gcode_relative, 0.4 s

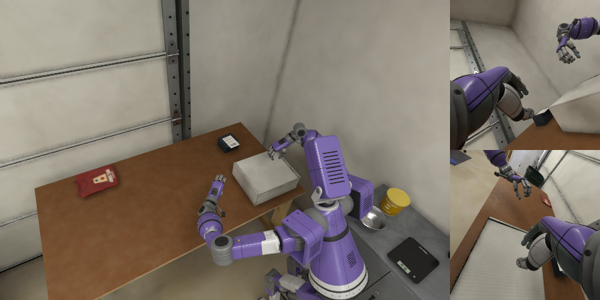R 516 -155 253, 0 0 -100, 41 91 0, 30, tips 15 24 124, 21 69 125, 4 69 125, -12 70 122. L 570 197 192, 51 -70 -51, -30 41 -86, 34, tips 15 -23 124, 21 -71 125, 4 -71 125, -12 -72 121. Base. Camera -147 821 1390, 54 -46 -70, -59 -80 8

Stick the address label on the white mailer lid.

T1 G91 G1 X0.0 Y0.0 Z0.0 A0.0 B0.0 C0.0 S29.9
T2 G91 G1 X0.0 Y0.0 Z0.0 A0.0 B0.0 C0.0 S34.2
M100 (base) 21.5 3.8 -2.0
